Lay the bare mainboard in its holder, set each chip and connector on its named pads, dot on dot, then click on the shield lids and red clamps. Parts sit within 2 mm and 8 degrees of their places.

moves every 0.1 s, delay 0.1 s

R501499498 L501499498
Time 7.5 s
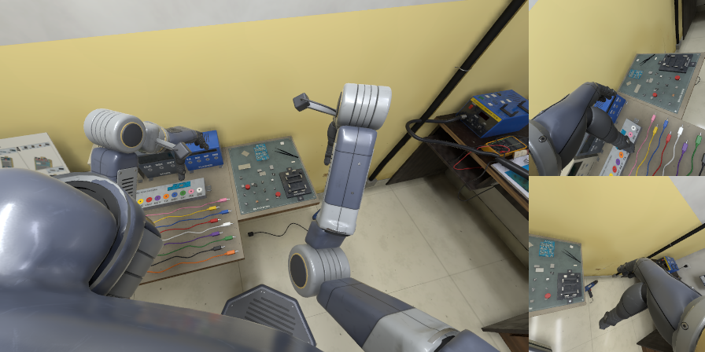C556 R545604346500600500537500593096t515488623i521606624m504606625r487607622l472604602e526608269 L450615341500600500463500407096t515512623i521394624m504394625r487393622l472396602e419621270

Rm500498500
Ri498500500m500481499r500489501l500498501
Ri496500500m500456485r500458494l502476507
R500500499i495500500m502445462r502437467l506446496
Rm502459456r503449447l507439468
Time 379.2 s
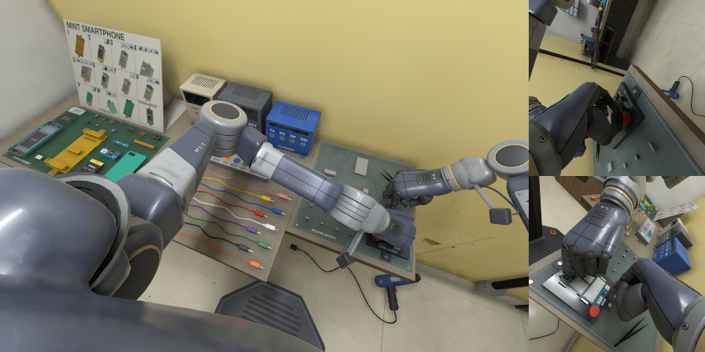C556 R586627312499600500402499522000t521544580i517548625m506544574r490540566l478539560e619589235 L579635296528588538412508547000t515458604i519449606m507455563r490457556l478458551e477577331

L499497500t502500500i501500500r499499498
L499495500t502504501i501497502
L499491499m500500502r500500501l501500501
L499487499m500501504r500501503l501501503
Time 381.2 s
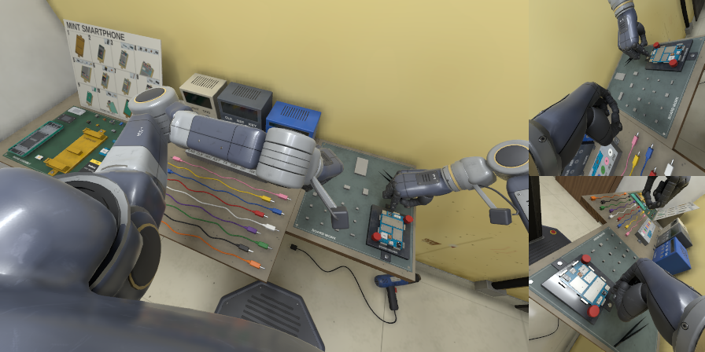C556 R586627312499600500402499522000t521544580i517548625m506544574r490540566l478539560e619590235 L522602317493599513423503437000t516458604i519449606m507456565r490458558l478459553e440571334

L437481527495478497500t503490494i503509494m500500497l500499498e434504478
R499499499 L435481527495480497500t502495497i502505497m500499497r500499498l500499498e434507468
L434481528496483497500t502500500i501500500r499499498e435510458
L432482528497486498500t501503501i500497501e441512450
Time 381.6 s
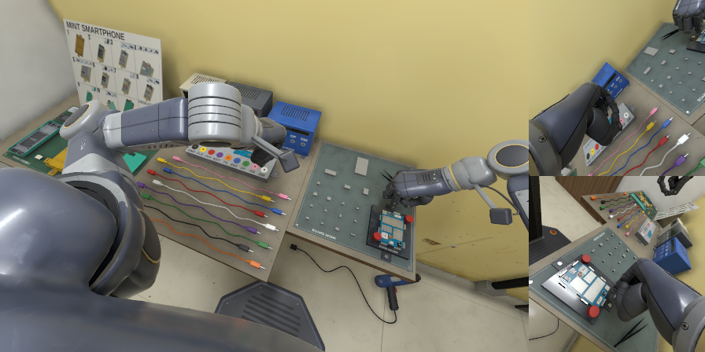C556 R586627312499600500402499522000t521544580i517548625m506544574r490540566l478539560e619589235 L494593329497600504445501416000t517459604i521449606m507455561r490457555l478458550e411574320

L433483527497488498500t500503501m500500502r500500501l501501501e451513447
L437484526498490498500m500501504r500501503l501501503e464512451
L441486524499493499500t502492496i502507496m500501506r500502504l501502504e475510458
L447488522499495500500t504482488i504516488r500501503e482507467
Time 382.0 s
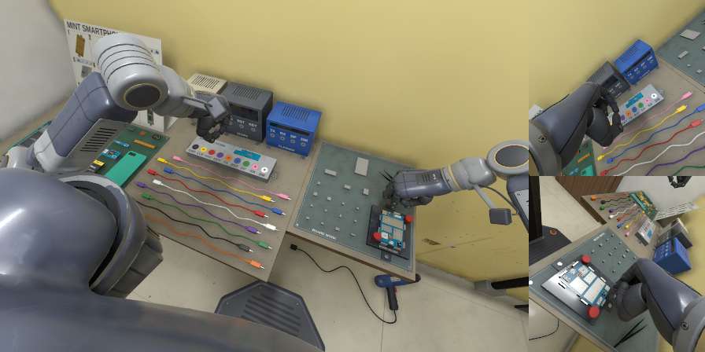C556 R586627312499600500402499522000t521544580i517548625m506544574r490540566l478539560e619590235 L467587340500600500459500409000t517460604i521447606m507456565r490458557l478459552e394580298

L453490519500496500500t505477483i504520483m500500501r500500501l501500500e489504475
L460491516t503482487i502516488m500500497r500499497l500499498e492502481
L467492513500499500500t503486491i503513491r500499497e494500487
L473494511500499500500t503491494i503509494m500500497l500499498
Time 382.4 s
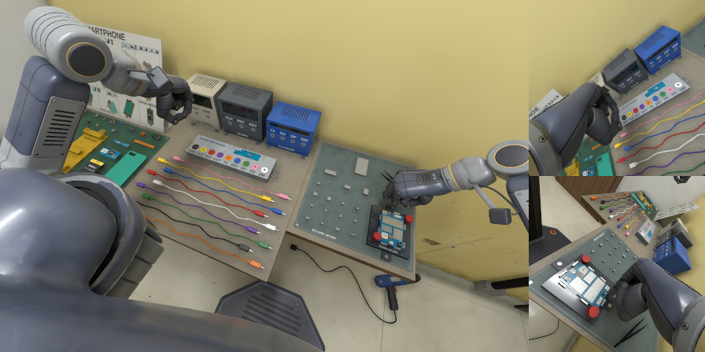C556 R586627312499600500402499522000t521544580i517548625m506544574r490540566l478539560e619590235 L448583348500600500462500407000t516458604i519448606m507456564r490457557l478459552e390581288

L480496508t502496497i502505497m500500497r500499498l500499498
L488497504t501500499i501500500r500499498
L493498502t501504501i501497502m500499498
Lm500499502r500500501l501500501
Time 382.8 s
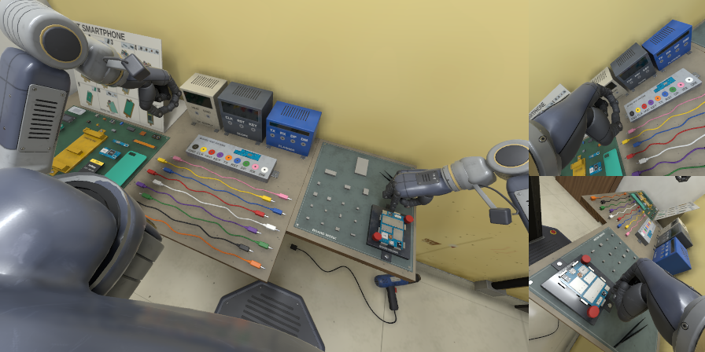C556 R586627312499600500402499522000t521544580i517548625m506544574r490540566l478539560e619589235 L442582351500600500462500407000t517459604i521447607m507455561r490457555l478458550e389581286

L500499499i499498501m500500504r500501503l501501503
Lt501492496i501507495m499501505r500502504l501502504
Lt503482488i503517487
Lt504477483i504520482m500500501r499500500l500500501
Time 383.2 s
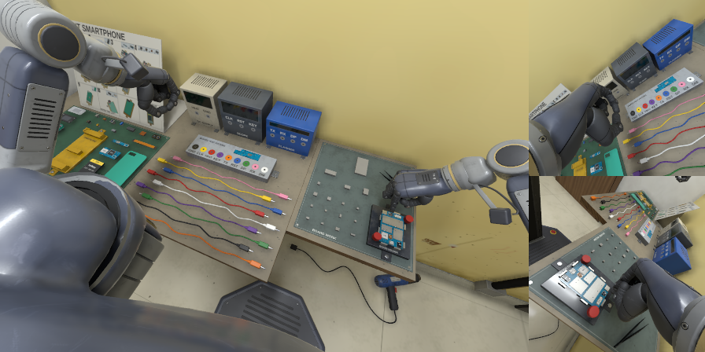C556 R586627312499600500402499522000t521544580i517548625m506544574r490540566l478539560e619589235 L442582351500600500463500407000t517458603i522449605m506456566r490458559l479460553e389581287

Lt504482487i503516488m500500497r500499497l500499498
L501500498t504486491i503512491
Lt503491494i503509494m500500497l500499498
Lt502495497i502504497m500499497r500499498l500499498
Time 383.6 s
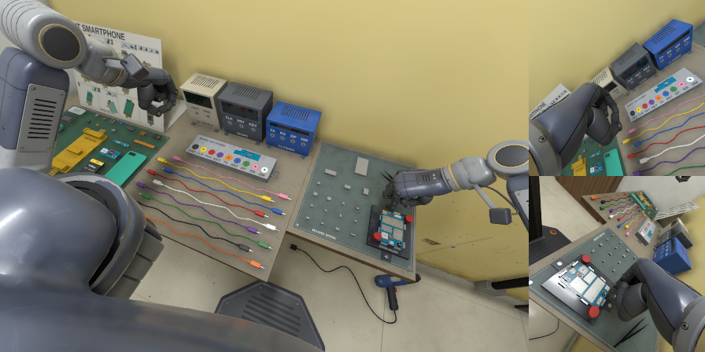C556 R586627312499600500402499522000t521544580i517548625m506544574r490540566l478539560e619589235 L442582351500600500463500407000t516458603i519448606m506456563r490457556l478458551e389581287

Lt502500500i501500500r499499498
L500499499t501504501i500497502
Li499497502m500500502r500500501l501501501
R498499498500502500500 Lm500501504r500501503l501501503
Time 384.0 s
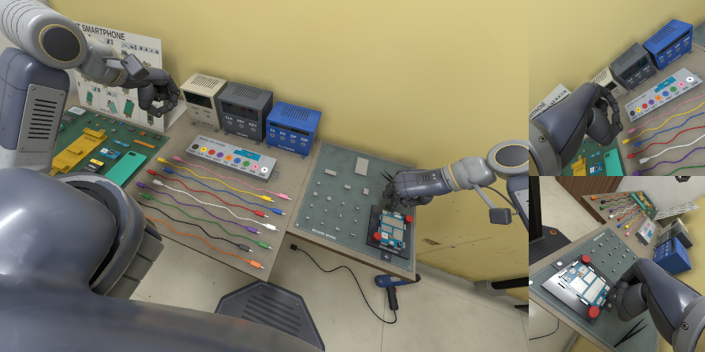C556 R586627312499600500402499522000t521544580i517548625m506544574r490540566l478539560e619589235 L442582351500600500463500407000t517461604i520446607m506455561r490457555l478458550e389581287

R495498497500505500500 Lt502492496i502508495m500501506r500501505l501502504
R491498496500508500500 Lt504482488i504517487m500501504r500501503
R488498496500510500500 Lt505477484i503520483m500500501r500500501l501500500
R490499496500509500500 Lt504481487i501515489m500500497r500499497l500499498
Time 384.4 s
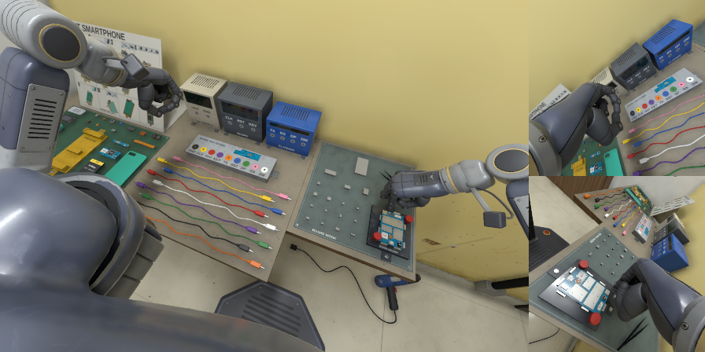C556 R583627311500600500405499532000t521544580i517548625m506544574r490540566l478539560e619592232 L442582351500600500463500407000t516458603i520449605m506456566r490458559l479460553e389581287

R493501497500506500500 Lt504486491i503512492
R496501498500503500500 Lt504490494i503509494m500500497l500499498
R499501499 Lt503495497i502504497m500499497r500499498l500499498
Lt502500499i501500499r500499498
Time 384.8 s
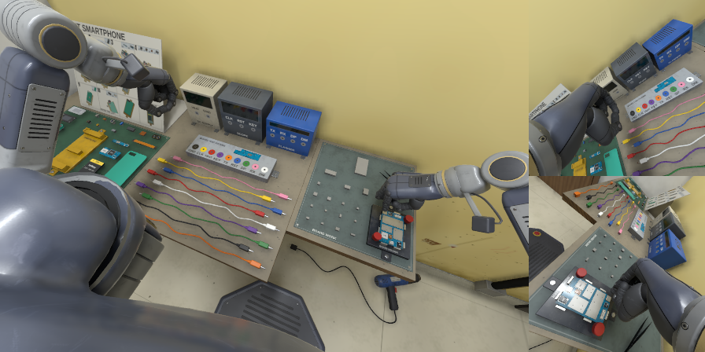C556 R581627311500600500407500538000t521544580i517548625m506544574r490540566l478539560e618593230 L442582351500600500463500407000t516458604i520449606m506456562r490457556l478458551e389581287

Lt501504501i500496501m500499498r500499498l500499498
Li499497502m500500502r500500501l500500501
Lm500501504r500501503l501501503
Lt502492496i502508496m500501506r500502505l501502504
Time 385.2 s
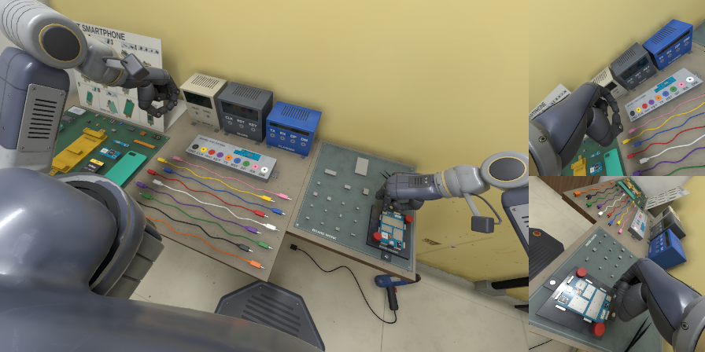C556 R581627311500600500407500538000t521544580i517548625m506544574r490540566l478539560e618593230 L442582351500600500463500407000t517462605i520445607m506455563r490457556l478458551e389581287

Lt504481488i504517487m500501504
Lt505477483i503521482m500500501r499500500l501500500
R501500498 Lt504481487i501515488m500500497r500499497l500499498
Lt504486491i503512491
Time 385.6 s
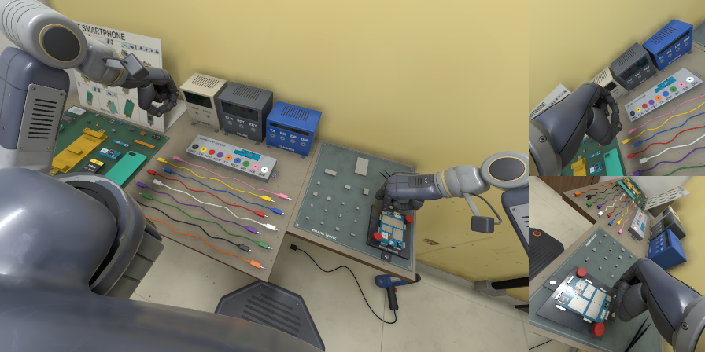C556 R581627310500600500407500538000t521544580i517548625m506544574r490540566l478539560e618593230 L442582351500600500463500407000t516458604i520449606m506456566r490458558l479459552e389581287

Lt504490494i503509494m500500497r500499498l500499498
Lt503495497i502505497m500499497r500499498l500499498
Lt502500499i501500499r499499498
R500497499 Lt502503503i500497503m500500499r500500499
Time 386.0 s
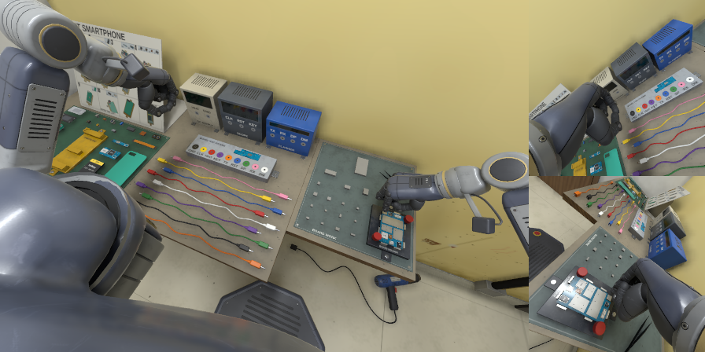C556 R581627310500600500407500538000t521544580i517548625m506544574r490540566l478539560e618593230 L442582351500600500463500407000t517458604i521449606m506455561r490456555l478458550e389581287

R500492499e504493501 Lt502520516i497484514m500501504r500501502l501502503
R501484497 Lt494544521i497458521m500502508r500502506l501503507
R503474494 Lt499550513i496452512m500501511r500502507
R505468492 Lt499535502m500500509
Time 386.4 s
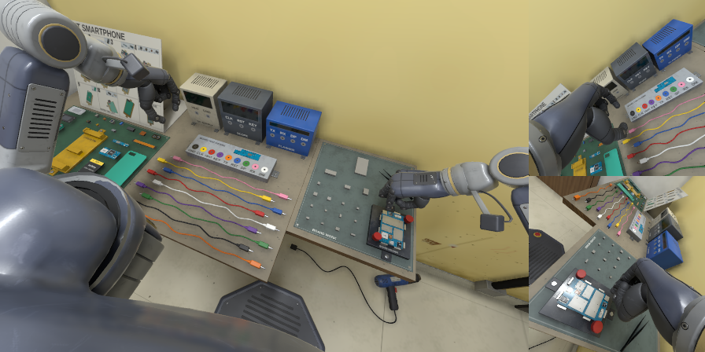C556 R582620309500600500407500538000t521544580i517548625m506544574r490540566l478539560e620589230 L442582351500600500463500407050t514498625i517408628m506457569r490459560l479460555e389581287

R506466490 Lt501516497i499485496l500500502
R506470490e507484497 Lr500500502l500500502
R504479492 Li500494498r500500502
R502488494 Lr500500502l500500502
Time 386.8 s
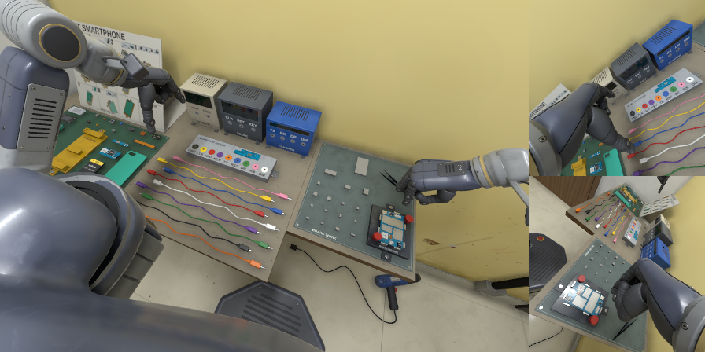C556 R584608306500600500407500538000t521544580i517548625m506544574r490540566l478539560e623584229 L442582351500600500463500407073t515513622i516395624m506457574r490459563l478461558e389581287

R501495497 Lr500500502
Lt500499501l501500501
Li499500500r500501501
Li499501500r500501501
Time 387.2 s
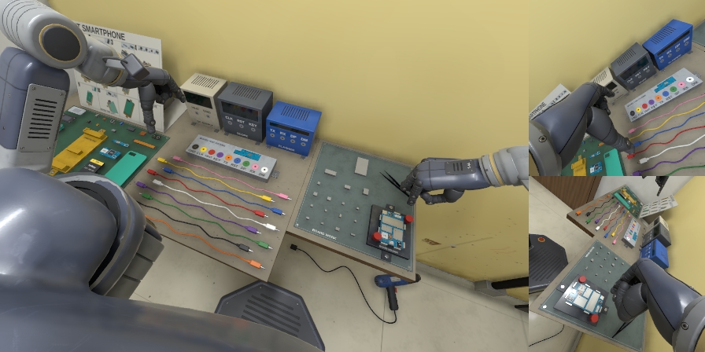C556 R584607305500600500407500538000t521544580i517548625m506544574r490540566l478539560e623583228 L442582351500600500463500407073t515513623i516394624m506457574r490459565l479461559e389581287

Rt500500502i500502501
Rt499499516i499515504m500501509r500499503l500500501
Rt497483537i500535504m499507529r500499521l501498512
Rt495456540i501546500m498534546r498523548l499508536
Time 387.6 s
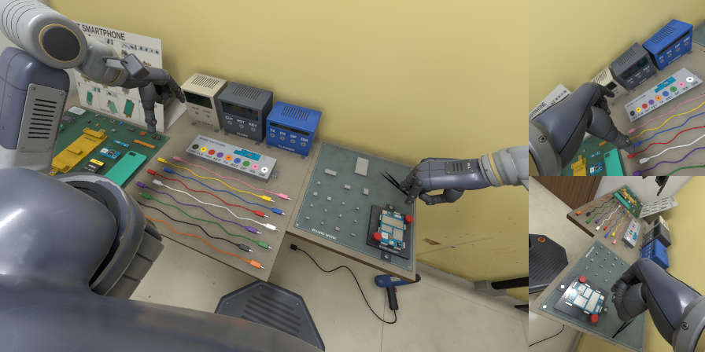C556 R584607305500600500407500538000t520542598i516564628m506544586r490538573l478538563e623583228 L442582351500600500463500407072t515512623i515395624m506457574r490460566l479461559e389581287

Rt495450526i504541496m498554539r497559550l495539547
Rt497460507i504525495m499549520r498560531l493561531
Rt499480499m500531504r500540507l496555506
Rm500514500r500518498l499529493
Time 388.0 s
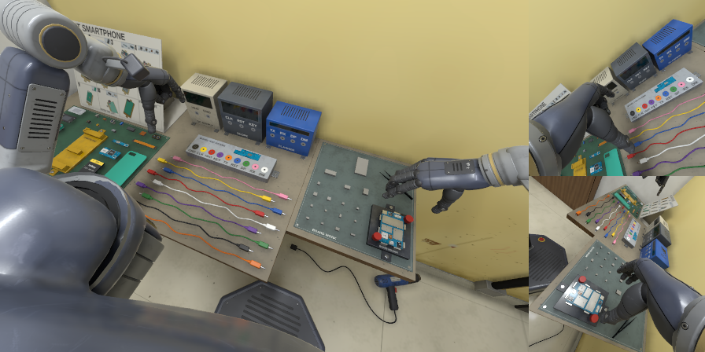C556 R584607305500600500407500538096t515491624i520605624m504600625r487598623l472593608e623583228 L442582351500600500463500407072t515512623i515395624m506457574r490460566l479461559e389581287

Rm500507500r500509499l500511494
hold
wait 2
Rl499504498
hold
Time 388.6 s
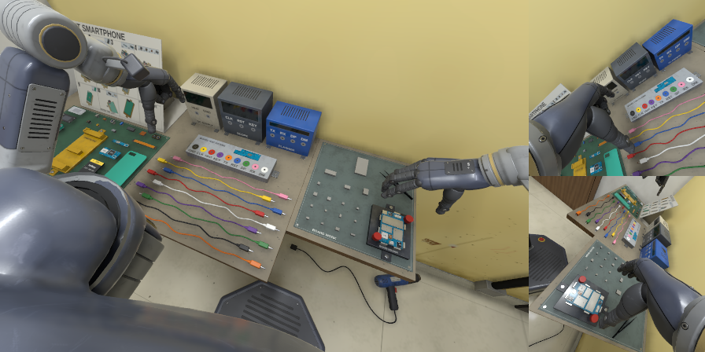C556 R584607305500600500407500538096t515488623i521605624m504606625r487607622l473601604e623583228 L442582351500600500463500407072t515512623i515395624m506457574r490460566l479461559e389581287

hold
hold
hold
hold
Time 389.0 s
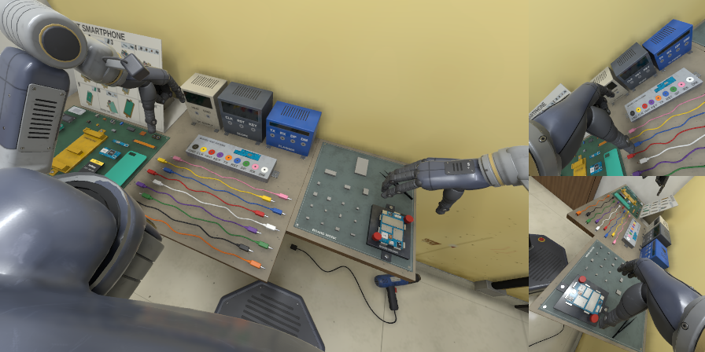C556 R584607305500600500407500538096t515488623i521605624m504606625r487607622l472604602e623583228 L442582351500600500463500407072t515512623i515395624m506457574r490460566l479461559e389581287

hold
hold
hold
hold
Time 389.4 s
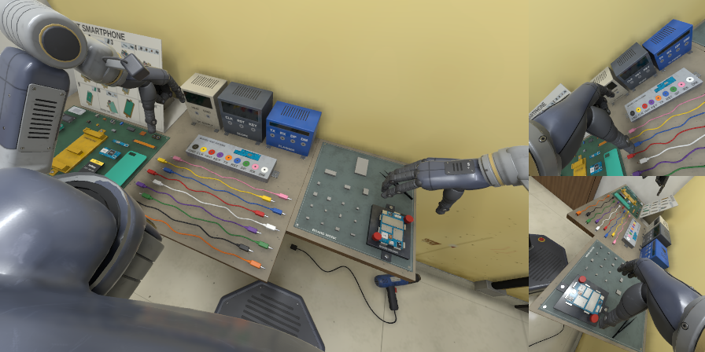C556 R584607305500600500407500538096t515488623i521605624m504606625r487607622l472604602e623583228 L442582351500600500463500407072t515512623i515395624m506457574r490460566l479461559e389581287

hold
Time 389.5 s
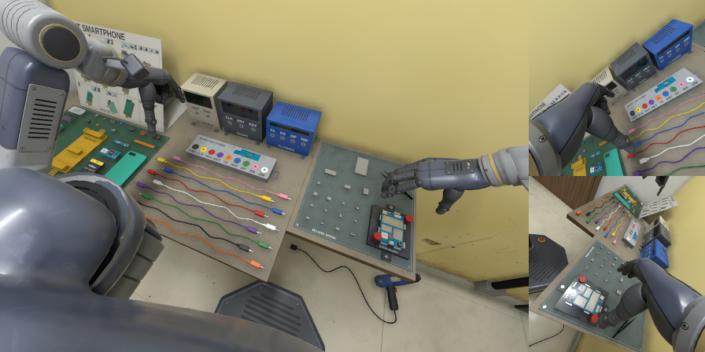C556 R584607305500600500407500538096t515488623i521605624m504606625r487607622l472604602e623583228 L442582351500600500463500407072t515512623i515395624m506457574r490460566l479461559e389581287

hold
hold
hold
hold
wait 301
done
